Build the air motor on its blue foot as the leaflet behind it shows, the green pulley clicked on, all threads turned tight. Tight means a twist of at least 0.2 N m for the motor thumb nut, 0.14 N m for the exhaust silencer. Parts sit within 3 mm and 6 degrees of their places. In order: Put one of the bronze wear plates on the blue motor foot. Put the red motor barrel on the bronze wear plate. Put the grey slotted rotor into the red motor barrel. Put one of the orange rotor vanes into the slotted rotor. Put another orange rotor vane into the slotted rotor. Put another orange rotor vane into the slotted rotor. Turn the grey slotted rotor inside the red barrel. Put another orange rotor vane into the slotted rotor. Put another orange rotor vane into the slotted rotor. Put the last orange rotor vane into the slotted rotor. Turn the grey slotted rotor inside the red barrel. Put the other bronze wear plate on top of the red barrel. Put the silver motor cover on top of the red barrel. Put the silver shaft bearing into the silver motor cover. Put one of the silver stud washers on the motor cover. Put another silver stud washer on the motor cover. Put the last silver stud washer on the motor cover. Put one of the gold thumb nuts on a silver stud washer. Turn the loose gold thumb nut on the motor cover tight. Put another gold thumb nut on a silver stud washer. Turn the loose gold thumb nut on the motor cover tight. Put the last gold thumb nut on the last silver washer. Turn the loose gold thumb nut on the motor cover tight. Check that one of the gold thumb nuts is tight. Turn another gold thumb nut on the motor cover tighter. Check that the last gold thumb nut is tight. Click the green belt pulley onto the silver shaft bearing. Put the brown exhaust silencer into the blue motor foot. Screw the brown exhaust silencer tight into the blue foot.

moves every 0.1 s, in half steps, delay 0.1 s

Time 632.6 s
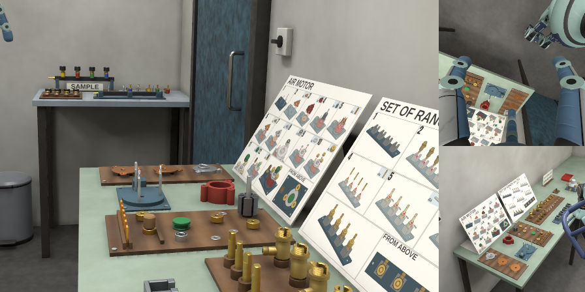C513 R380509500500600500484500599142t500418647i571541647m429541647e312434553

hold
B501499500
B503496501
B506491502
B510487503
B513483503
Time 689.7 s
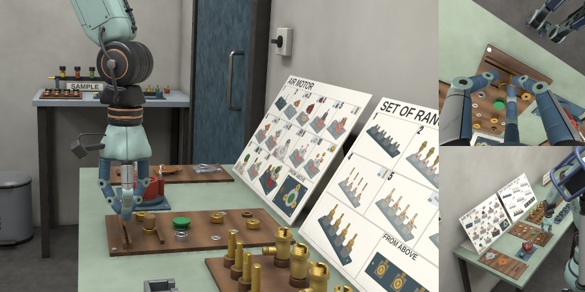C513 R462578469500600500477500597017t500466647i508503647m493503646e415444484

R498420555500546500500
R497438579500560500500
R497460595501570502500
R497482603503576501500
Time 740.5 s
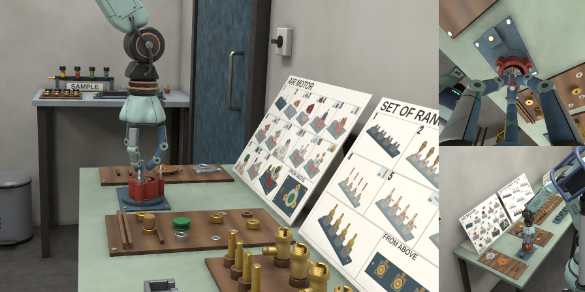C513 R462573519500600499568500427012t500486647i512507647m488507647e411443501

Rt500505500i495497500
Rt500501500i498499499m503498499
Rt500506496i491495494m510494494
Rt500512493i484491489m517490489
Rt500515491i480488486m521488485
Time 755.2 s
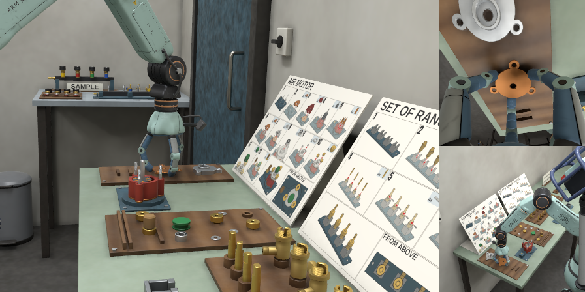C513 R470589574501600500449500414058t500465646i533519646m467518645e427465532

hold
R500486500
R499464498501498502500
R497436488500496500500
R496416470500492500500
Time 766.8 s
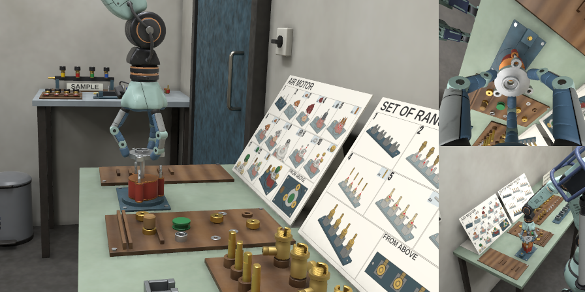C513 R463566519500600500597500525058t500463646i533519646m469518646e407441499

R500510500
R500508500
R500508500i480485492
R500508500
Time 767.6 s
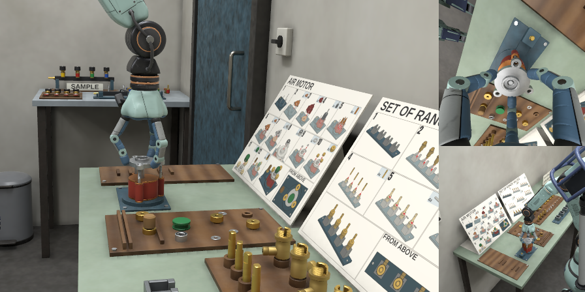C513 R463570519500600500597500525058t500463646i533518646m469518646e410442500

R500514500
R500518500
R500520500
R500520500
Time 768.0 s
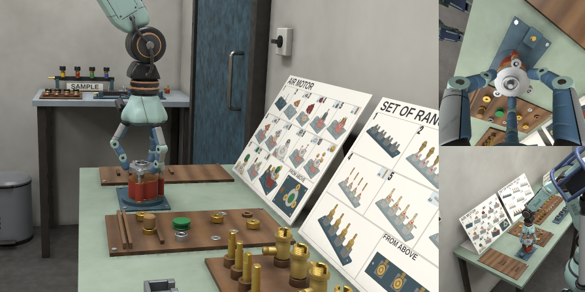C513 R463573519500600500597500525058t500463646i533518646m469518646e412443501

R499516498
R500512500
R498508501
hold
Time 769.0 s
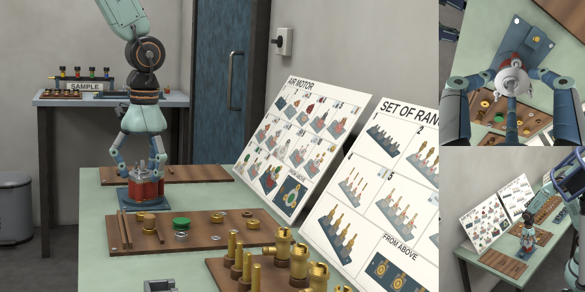C513 R463577519500600500597500525063t500461646i535520646m467519646e415445502

Rt500492500m492504500
Rt500495500i504503500
Ri501501500
hold
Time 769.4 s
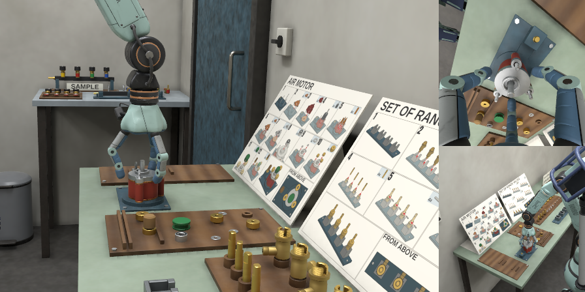C513 R463578519500600500597500525078t500453646i541523646m459523646e415445502

hold
R500478500t500512500i490494500m510494500
R502456499
R503450493t500512500i490494500m510494500
R507458481500502500500t500511500i490494500m510494500
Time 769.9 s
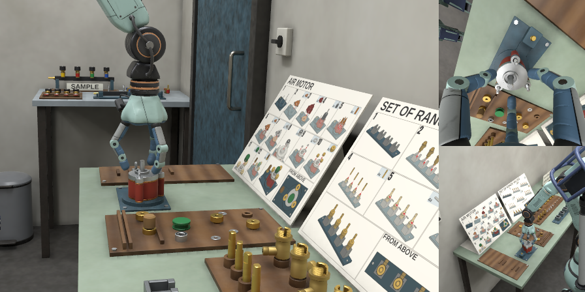C513 R463572519500600500597500525059t500463646i533519646m467519646e412443501

R521470454500508500500t500511500i490495500m510495500
R533484428500516500500t500507500m507496500
R542492408498526501500t500504499i494497498m506497498
R546496399498536501500t500503500i497498500m503498500
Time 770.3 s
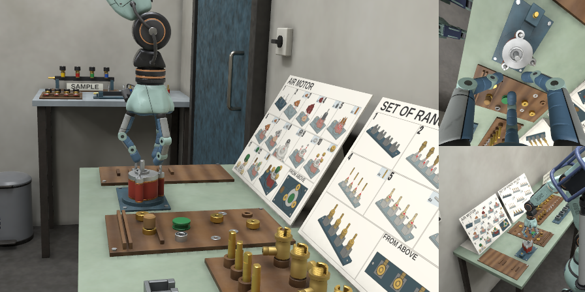C513 R469566507500600501599500517037t500475646i523513646m477513646e409441497

R547500394500546500500t500504499i495497498m505497498
R546504392498550501500t500509497i489493496m511494496
R548510395497550499500t500501500i499499500m501499500
R547520396497546499500t500505499i494497498m506497498
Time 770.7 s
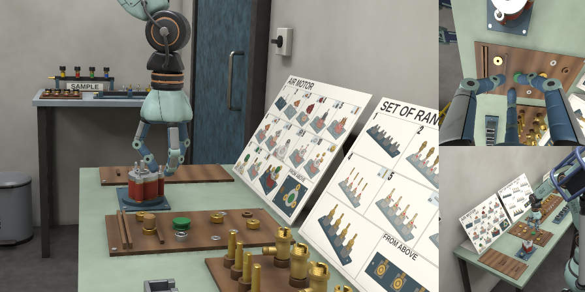C513 R479566484499600501598501483020t500481644i515509644m485509643e415444490

R541540407497538499500t500496502i505503503m495503503
R534556425497528499500t500496502
R521554457499516498500
R509546480499506498500
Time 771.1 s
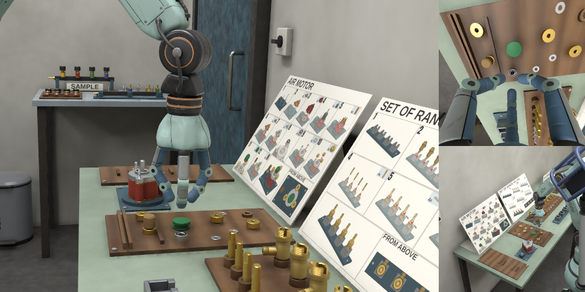C513 R487575466499600500591501458027t500478646i518511646m481511646e426451482

R501526494
R500508500
hold
hold
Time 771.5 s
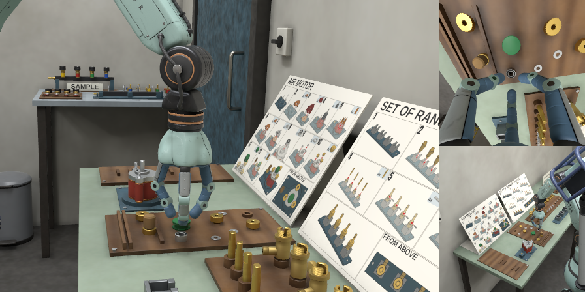C513 R488580465500600500590500457029t500477647i519511646m480511646e431454481

R498520501
R497538502
R497542502
R497538502
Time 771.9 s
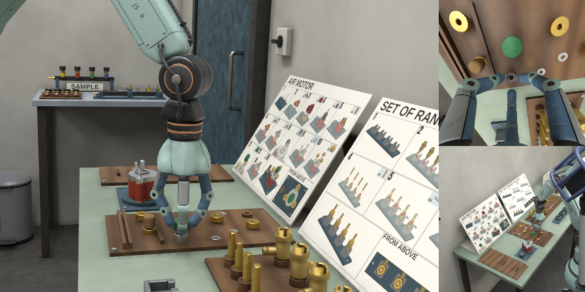C513 R487585465500600500590500457030t500477647i519511646m480511646e433456480

R498522501
hold
hold
R500500500t500505500i496498500m504498500
hold
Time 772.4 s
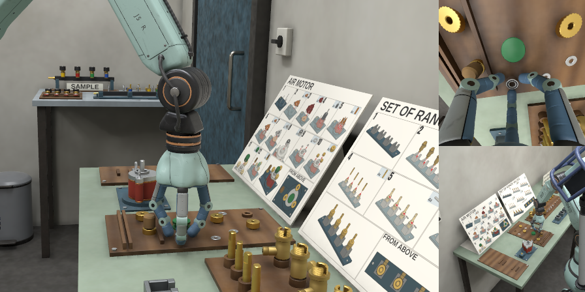C513 R487589465500600500590500457029t500477647i519511646m480511646e435459480

Rt500506500i496498500m504498500
Rt500505500i496498500m504498500
Rt500504500i496498500m504498500
Rt500503498i496497498m504497498
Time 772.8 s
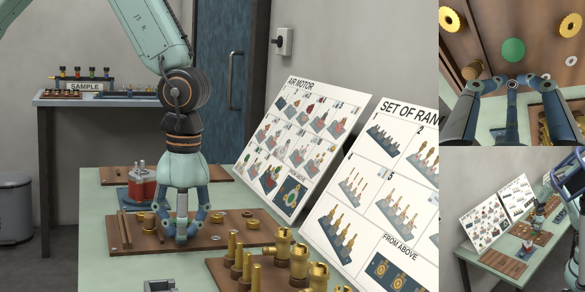C513 R487589465500600500590500457019t500483647i516509647m484509647e435459480

Rt500508495i489493493m511493493
Rt500514492i483490489m517490489
Rt500515492i482490489m517490489
Rt500514493m516490490
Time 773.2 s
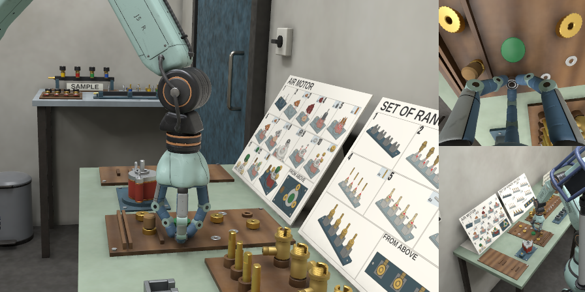C513 R487589465500600500590500457016t500484646i514508646m486508646e435459480

hold
hold
R500484500
R499466503
R496444509500498500500
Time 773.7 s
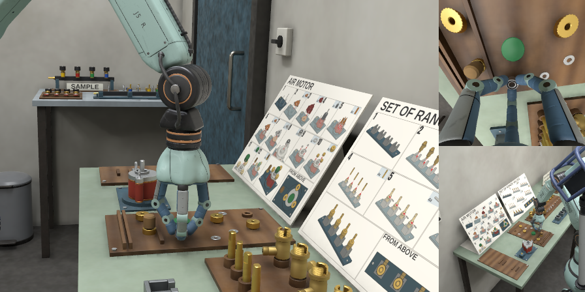C513 R487587465500600500590500457016t500485646i514508646m486508645e435458480

R491426520500494500500
R481422542500490500500
R473428563498486501500
R465446580498482501500
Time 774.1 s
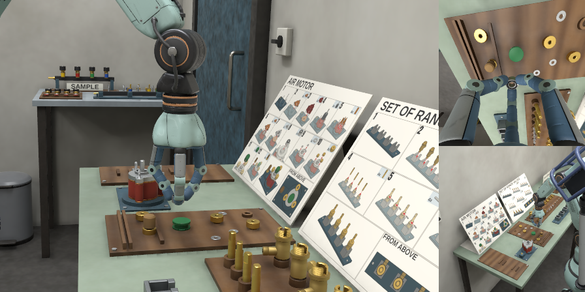C513 R484571472500600500593499462016t500485646i514508646m486508645e425450484

R460464588501480502500
R457480594501480502500
R456492597501480502500
R456500600503480501500
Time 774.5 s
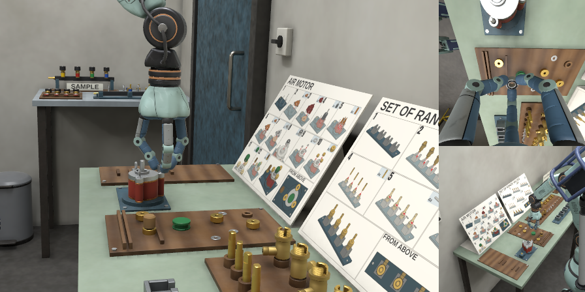C513 R475564491500600499597499476016t500485646i514508646m486508645e413443491

R458502596503482501500
R458504592501486502500
R461506582501490502500
R473508563
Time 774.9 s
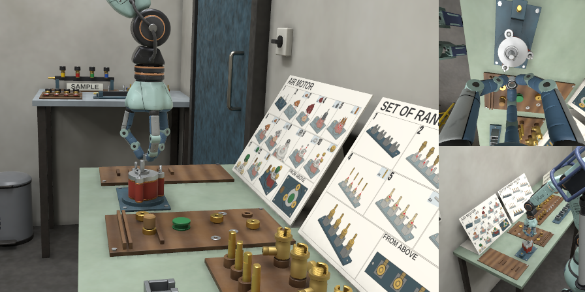C513 R466565512500600499599500488016t500485646i514508646m486508645e407441497

R481510542
R491508520
Ri482492489
hold
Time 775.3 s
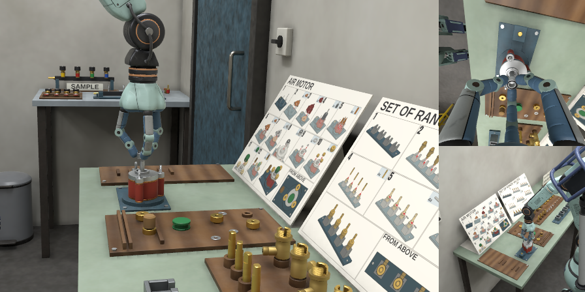C513 R462567519500600499599500490016t500485646i514508646m486508645e407441500

hold
R502504499
R502506499
R500508500
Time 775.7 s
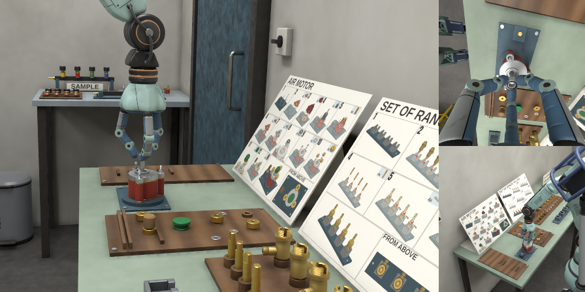C513 R462567519500600499599500490016t500485646i513508645m486508646e407441500

R500508500
R500506500i484491490
R500504500
R500504500
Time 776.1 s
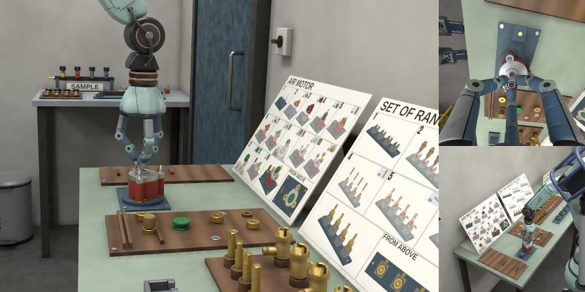C513 R462568519500600500599500489016t500485646i513508645m486508645e408441500

hold
hold
R500508500t500517491i480489488m521488487
R500512500t500526484i470483477m531482476
R500512500t500528482i467481473m533481472
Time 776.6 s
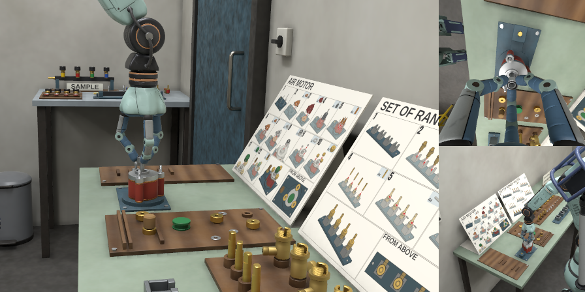C513 R463569519500600500599500490015t500485646i513508645m486508645e409442500

R500512500t500528482m533481472
R500512500
R500510500i467481473
hold
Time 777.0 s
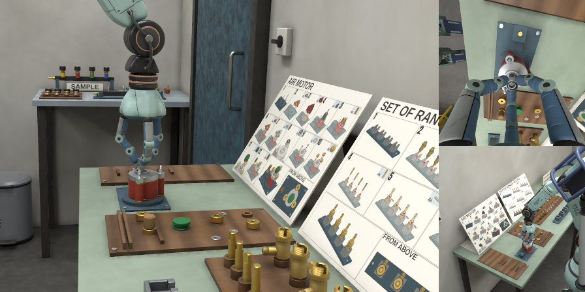C513 R463570519500600500599500489014t500485645i513508645m486508645e409442501

hold
R500504500t500515492i481489489m518489489
R500500500500498500500t500499500i499500500m501500500
Rt500498500i501501500m498501500
R500500500t500496500i503502500m497502500
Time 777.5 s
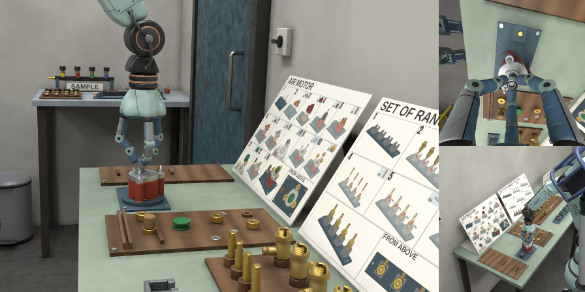C513 R463570519500600500600500490017t500483646i514508646m485508646e409442500

R500492500
R500484500
R499480498t500498500i502501500
R500478500t500498501m498501501
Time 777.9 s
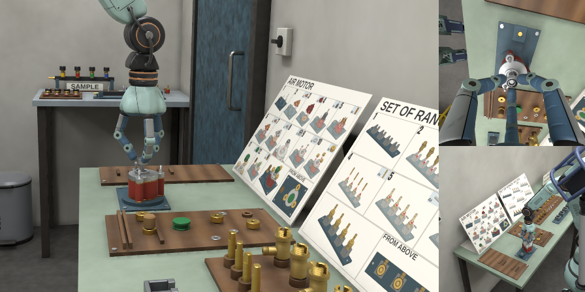C513 R463568519500600500600500490023t500480646i517510646m483510645e408441500

R500486500t500498501i502501501
Rt500498501i502501501m498501501
hold
Rt500499500m499501500
Rt500505500i496498500m504498500
R500502500500502500500
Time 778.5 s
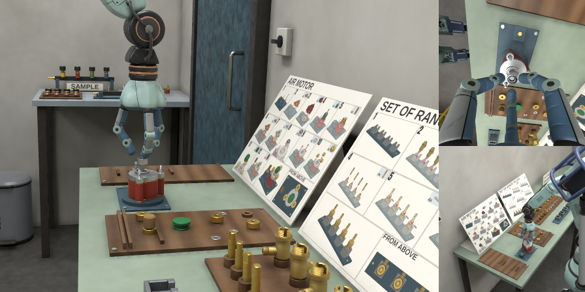C513 R462565519500600500600500490029t500478647i519511646m481511646e406440499

Rt500505500i496498500
R502502499t500505500i496497500m504498500
R500502500t500504500i496498500m504498500
R500502500t500501500i499499500m501500500
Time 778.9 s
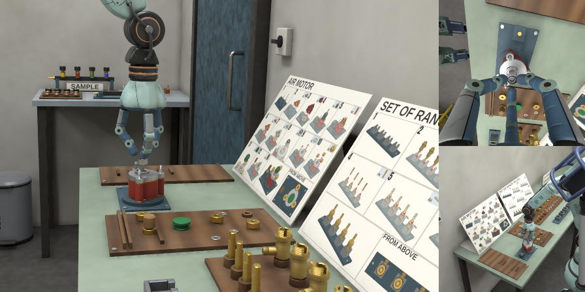C513 R463566519500600500599500490018t500484647i515509647m485509646e406441499

R500502500t500507497i492495496m508495496
R500502500t500501500i499500500m500499500
R500504500t500506498i493496497m507496497
R500506500t500509495i489493493m512493493
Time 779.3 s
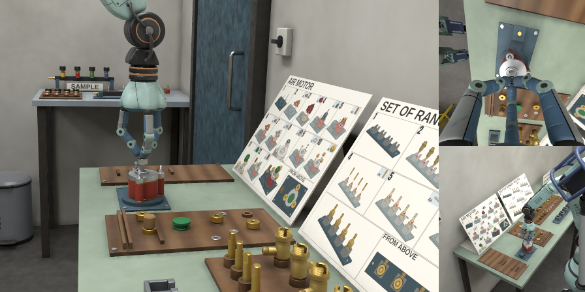C513 R463566519500600500599500489006t500489645i509505645m490506645e406441499

R500506500t500498501i502501502m499501502
R500508500i505503503
R500514500
R500522500t500496502m496503502
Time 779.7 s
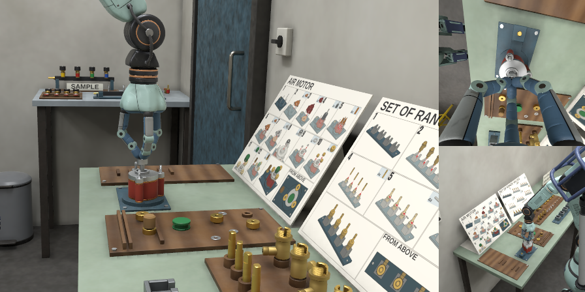C513 R463567519500600500599500489002t500491645i508504645m492504645e407441500

R500528500500500500500t500497501i505503503m495503503
R500532500m494504503
R499534498i506504504m493504504
R497538499t500497501i507505504m493505504
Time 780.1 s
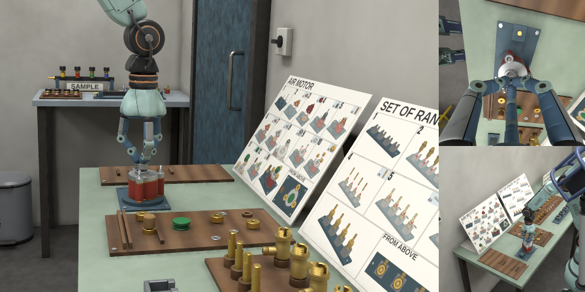C513 R463570519501600500599499490004t500488646i508504644m492504644e409442500

R497540499t500498501i506505504m494505504
R497528499i506505505m494505505
Rt500504499i500502502m500502502
Rt500509496i493497498m507498498
